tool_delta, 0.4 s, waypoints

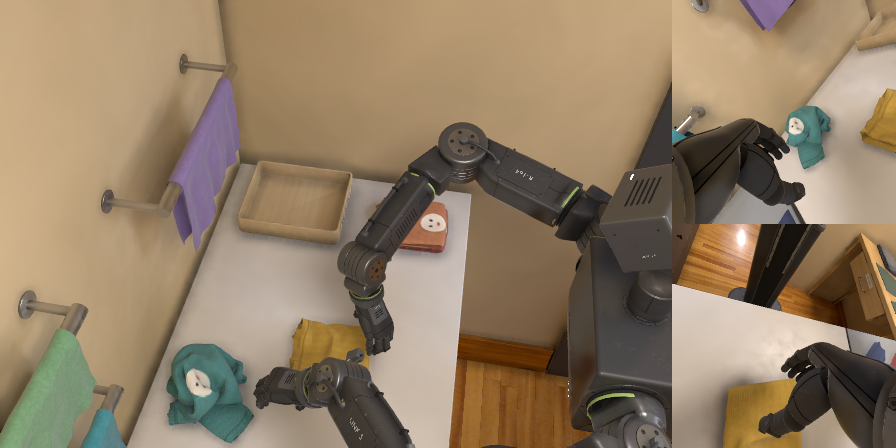R 67 1212 799, -28 92 28, 61 40 -69, 60, tips 12 3 105, 17 76 105, 3 76 105, -10 76 102, -23 78 91. L -87 1131 601, -9 100 4, 89 10 -44, 40, tips 13 -13 105, 18 -65 106, 3 -66 106, -11 -66 102, -23 -68 92. Base. Camera 2121, 0 75 67, 100 0 0

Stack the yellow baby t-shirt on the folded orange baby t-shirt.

R504523517514475449501t500500500i500500500m500500500r500499500l500500500 L475506489503500500501t500500500i500500500m500500500r500501500l500500500 B500500500
